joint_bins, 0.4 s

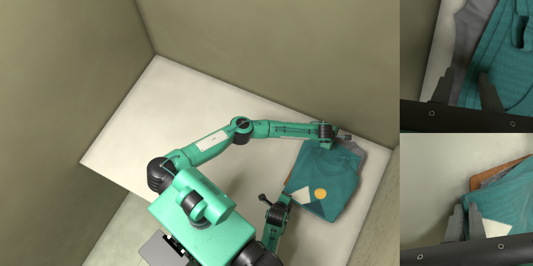R joints -16 7 -25 131 -5 -70 -78, 429 -92 53, 65 23 -72, 72 13 69, 8. L joints 72 -6 -91 40 64 -55 -20, 792 -92 64, 41 -15 -90, -88 -33 -34, 36. Torso joints 681. Base. Camera -40 -313 1792, 23 39 -89, 69 -71 -13

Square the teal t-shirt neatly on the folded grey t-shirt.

124 129 127 131 127 128 129 12 128 128 128 128 128 128 128 84 128 128 128 128
